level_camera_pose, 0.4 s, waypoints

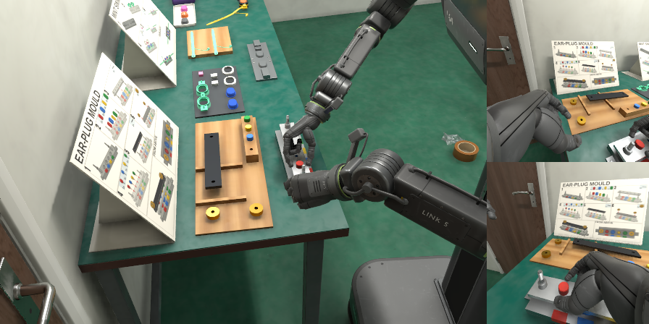R 82 759 848, 2 77 -64, -100 0 -3, 18, tips 13 18 104, 12 60 105, 5 37 58, -8 34 51, -18 33 47. L 69 659 666, -9 75 65, 99 -1 14, 18, tips 12 -18 104, 13 -61 106, 5 -36 62, -9 -34 55, -18 -33 50. Base. Camera 812, -5 66 75, 100 7 0
R520690462502577436400500497018t500500500i500500500m500500500r500500500l500500500 L517665417491575565599499514018t500500500i500500500m500500500r500500500l500500500 B500500500

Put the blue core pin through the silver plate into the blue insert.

R519683466502577436400500497016t500502500i500499500m500500502r500500504l500501501 L517665416492575565599499513018t500501500r500500499
